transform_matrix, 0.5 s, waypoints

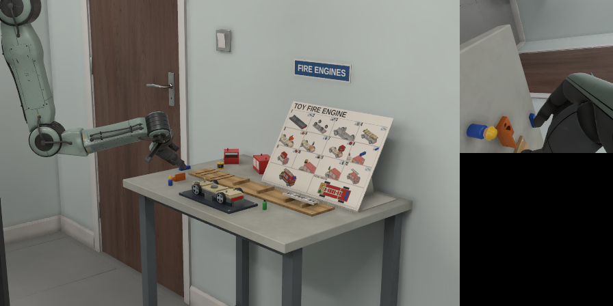R 548 -134 61, 71 -2 -71, 5 100 2, 23, tips 20 27 149, 20 86 150, 8 52 90, -13 49 80. Base. Camera -753 -1954 648, 63 74 -24, 76 -65 0
matrix: -0.704 0.053 0.708 0.548 0.054 0.998 -0.021 -0.134 -0.708 0.024 -0.706 0.061; gripper: 0.023; thumb: 0.020 0.027 0.149; index: 0.020 0.086 0.150; middle: 0.008 0.052 0.090; ring: -0.013 0.049 0.080
base: 0.000 0.000 0.000

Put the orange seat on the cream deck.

matrix: -0.706 0.050 0.707 0.547 0.054 0.998 -0.017 -0.132 -0.706 0.026 -0.707 0.057; thumb: 0.019 0.026 0.149; index: 0.019 0.086 0.150
base: 0.000 0.000 -0.001
